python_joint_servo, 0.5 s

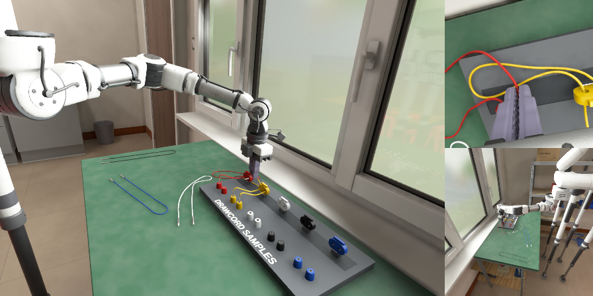R joints -40 94 106 87 -95 -74 -46, 802 -22 54, -1 1 -100, -1 -100 -1, 3. Torso joints 655. Base. Camera 323 -628 452, 47 80 -37, 87 -49 3
arm.servo_j([-0.693, 1.640, 1.857, 1.526, -1.655, -1.297, -0.798])
arm.gripper.move(0.003)
torso.move(0.655)
base.move(0.000, 0.000, 0.000)

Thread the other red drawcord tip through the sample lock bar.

arm.servo_j([-0.693, 1.647, 1.849, 1.528, -1.661, -1.306, -0.799])
arm.gripper.move(0.014)
